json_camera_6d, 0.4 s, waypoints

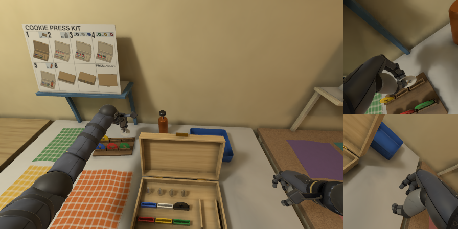R 379 276 518, 0 79 61, 3 -61 79, 27, tips 15 18 124, 15 76 125, 6 44 75, -10 40 66, -22 39 59. L -267 82 825, -5 78 62, 4 62 -78, 0, tips 16 -41 125, 23 -54 125, 7 -53 126, -10 -43 56, -22 -42 51. Base. Head 1 38. Camera 689, 0 -79 -62
{"right": {"position": [0.379, 0.276, 0.518], "rotation": [-1.000, -0.019, 0.019, 0.026, -0.614, 0.789], "gripper": 0.027, "thumb": [0.015, 0.018, 0.124], "index": [0.015, 0.076, 0.125], "middle": [0.006, 0.044, 0.075], "ring": [-0.010, 0.040, 0.066], "little": [-0.022, 0.039, 0.059]}, "left": {"position": [-0.267, 0.082, 0.825], "rotation": [0.998, 0.015, 0.064, 0.041, 0.620, -0.784], "gripper": 0.000, "thumb": [0.016, -0.041, 0.125], "index": [0.023, -0.054, 0.125], "middle": [0.007, -0.053, 0.126], "ring": [-0.010, -0.043, 0.056], "little": [-0.022, -0.042, 0.051]}, "base": [0.000, 0.000, 0.000], "head": [0.026, 0.667]}

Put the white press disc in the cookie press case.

{"right": {"position": [0.379, 0.276, 0.518], "rotation": [-1.000, -0.019, 0.019, 0.026, -0.614, 0.789], "gripper": 0.027, "thumb": [0.015, 0.018, 0.124], "index": [0.015, 0.075, 0.125], "middle": [0.006, 0.044, 0.075], "ring": [-0.010, 0.040, 0.066], "little": [-0.021, 0.039, 0.059]}, "left": {"position": [-0.267, 0.068, 0.803], "rotation": [0.998, 0.014, 0.064, 0.041, 0.618, -0.785], "gripper": 0.000, "thumb": [0.017, -0.059, 0.118], "index": [0.021, -0.047, 0.122], "middle": [0.006, -0.043, 0.121], "ring": [-0.010, -0.043, 0.056], "little": [-0.022, -0.042, 0.050]}, "base": [0.000, 0.000, 0.000], "head": [0.026, 0.667]}
